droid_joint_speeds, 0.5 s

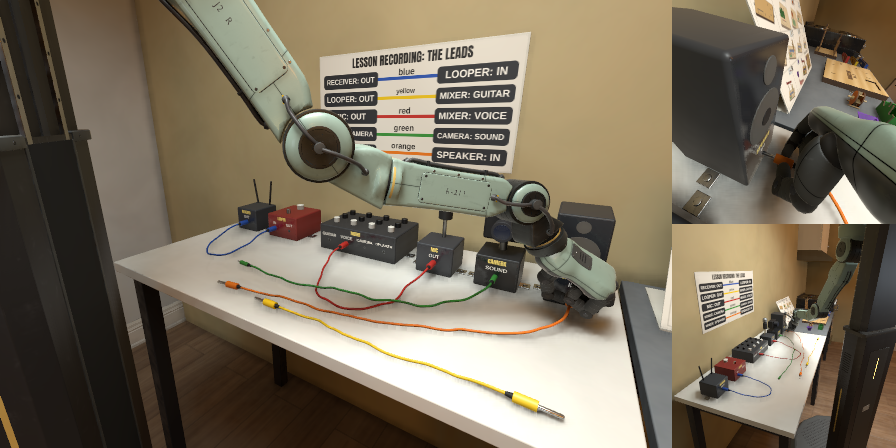R joints 6 27 53 -7 -42 50, 774 -57 22, 21 33 -92, 72 -69 -8, 2, tips 22 40 129, 24 68 131, 8 54 76, -14 52 67. Torso joints 741. Base. Camera 217 -553 375, 19 94 -30, 98 -20 -1

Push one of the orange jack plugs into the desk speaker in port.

[-0.06, 0.05, -0.10, -0.13, 0.05, 0.25, 1.00, 0.002, 0.007, -0.004, 0.002, -0.005, -0.005, 0.000, 0.000, 0.000, 0.000, 0.000, 0.000, 0.000, 0.000, 0.000, -0.002]
